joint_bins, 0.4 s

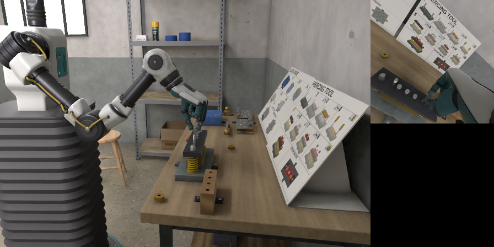R joints 42 5 99 0 -100 7, 588 -276 151, 2 0 -100, 99 -15 2, 1, tips 15 34 124, 16 56 126, 6 44 64, -10 41 58, -22 41 52. Torso joints 333. Base. Camera 572 -1125 411, -2 96 -28, 100 2 -1

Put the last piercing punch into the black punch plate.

124 128 127 128 133 128 0 128 128 128 128 128 128 128 128 128 128 128 128 128 128 128 128 128 128 128
